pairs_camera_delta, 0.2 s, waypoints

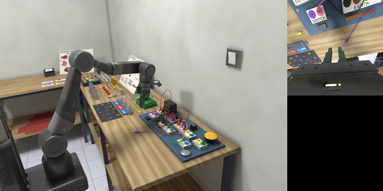R -14 59 1272, -16 93 33, 24 36 -90, 20. Base. Camera 1483, -6 -92 -38

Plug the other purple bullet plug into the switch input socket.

position x=-22 y=+28 z=+12 rotation rx=-3.4 ry=-6.5 rz=+11.5 | base forward=+0 left=+0 turn_left=+0.0
